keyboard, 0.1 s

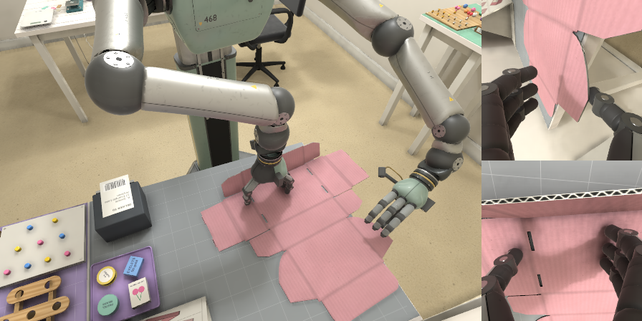R 58 663 436, 0 100 0, 89 1 46, 100, tips 0 -59 145, 23 59 147, 0 59 146, -23 58 147. L 338 659 325, -69 50 -53, 39 86 31, 60, tips 0 39 145, 23 -38 146, 0 -38 147, -23 -38 146. Base. Camera 686, -2 77 64, 100 2 0

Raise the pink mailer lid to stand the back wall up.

R> f4 L> a6 s2
